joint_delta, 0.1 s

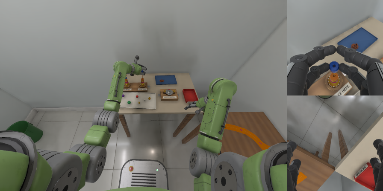R joints 20 -36 92 61 106 164 47, 409 -314 934, -1 0 -100, 78 63 0, 126, tips 18 -74 147, 18 74 147, -18 74 147, -18 -74 147. L joints -5 17 43 48 48 -71 76, 764 34 980, 67 -48 -57, -58 -81 0, 0, tips 18 9 145, 18 -7 144, -18 -17 146, -18 14 146. Torso joints 689. Base. Camera 108 2 1527, 59 2 -80, 4 -100 0

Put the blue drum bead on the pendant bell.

L500498499501500502498500t500500500i500500500m500505498r500495498 B500500500
